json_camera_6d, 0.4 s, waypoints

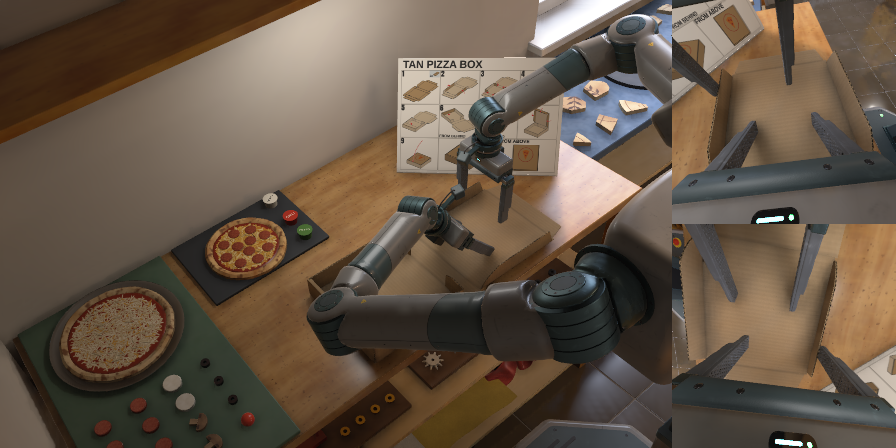R 360 -54 1741, 9 70 71, -59 -53 61, 128. L 328 33 1703, 60 22 77, 59 54 -60, 100. Base. Camera 1279, -9 -70 -71
{"right": {"position": [0.360, -0.054, 1.741], "rotation": [-0.804, 0.469, -0.365, -0.588, -0.534, 0.608], "gripper": 0.128}, "left": {"position": [0.328, 0.033, 1.703], "rotation": [0.547, -0.814, -0.197, 0.586, 0.540, -0.604], "gripper": 0.100}, "base": [0.000, 0.000, 0.000]}

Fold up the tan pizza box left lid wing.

{"right": {"position": [0.382, -0.013, 1.747], "rotation": [-0.803, 0.471, -0.365, -0.586, -0.513, 0.627], "gripper": 0.128}, "left": {"position": [0.326, 0.043, 1.714], "rotation": [0.564, -0.807, -0.177, 0.584, 0.541, -0.606], "gripper": 0.100}, "base": [0.000, 0.000, 0.001]}
